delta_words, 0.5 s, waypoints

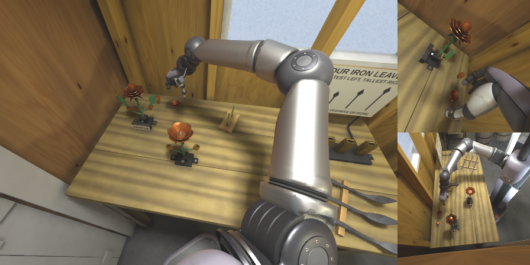R -86 420 516, 5 100 -4, -83 6 55, 37, tips 12 6 105, 13 73 105, 5 36 62, -8 34 55. Base. Head -31 53. Camera 1444, 0 80 61, 100 0 0

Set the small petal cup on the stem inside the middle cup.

R left 26 down 92 away 94 tipaway 2 cw 19 tipleft 3 open 1t500500500i500500500m500500500r500500499 B500500500
